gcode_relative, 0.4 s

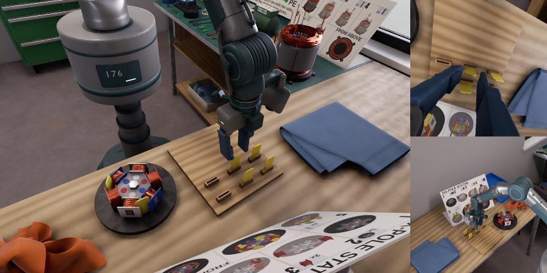R 634 251 901, -3 11 -99, -24 96 12, 34. Camera 994 8 1358, -65 26 -71, 34 94 3

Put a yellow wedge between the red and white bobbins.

G91 G1 X0.2 Y1.0 Z-1.9
